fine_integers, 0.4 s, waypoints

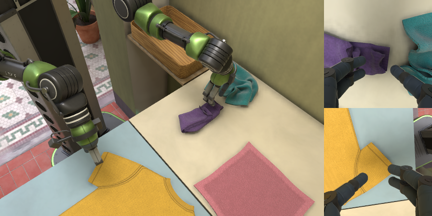R 332 -228 112, 1 -1 -100, -91 42 -1, 33, tips 0 -26 146, 12 24 146, -12 24 147. L 518 194 57, -1 -6 -100, 27 96 -6, 40, tips 0 29 145, 12 -28 147, -12 -28 146. Base. Camera 683 -412 776, -33 51 -79, 84 54 0
33171,-22788,11192,-16923,26455,-123,3274,0,-2551,14561,1152,2435,14641,-1151,2432,14655,51785,19441,5691,-4250,-31071,908,4015,0,2925,14545,1151,-2801,14669,-1152,-2799,14648,0,0,0

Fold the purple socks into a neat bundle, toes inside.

33190,-22776,11188,-16954,26448,-130,3283,0,-2506,14554,1151,2422,14634,-1152,2445,14650,51757,19759,1586,-4099,-31057,908,4032,0,2855,14538,1151,-2791,14661,-1151,-2811,14641,5,-19,0
